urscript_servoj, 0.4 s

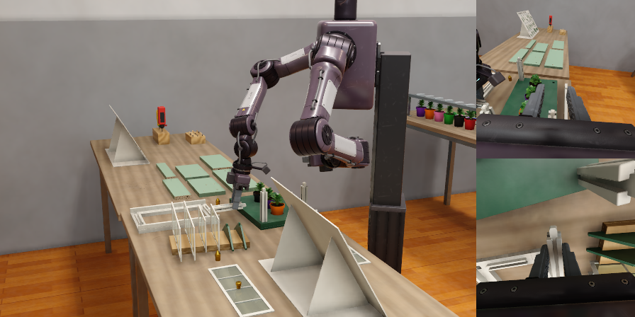R joints 71 3 -119 79 -49 -23 -41, 411 48 77, 18 8 -98, -44 90 0, 19. L joints 13 52 -123 125 57 5 6, 151 -8 245, 56 -78 -26, -81 -58 0, 34. Torso joints 920. Base. Camera -29 1832 732, 22 -94 -26, -97 -23 -1
servoj([1.2312, 0.0451, -2.0840, 1.3785, -0.8595, -0.3994, -0.7111]) # right
rq_move(210) # right
servoj([0.2330, 0.9131, -2.1550, 2.1880, 1.0020, 0.0891, 0.1122]) # left
rq_move(176) # left
set_torso([0.920])
set_base([0.000, 0.000, 0.0000])

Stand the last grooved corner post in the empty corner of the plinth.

servoj([1.2386, 0.0899, -1.9480, 1.4038, -1.0901, -0.3281, -0.4391]) # right
rq_move(255) # right
set_base([0.000, 0.000, -0.0002])
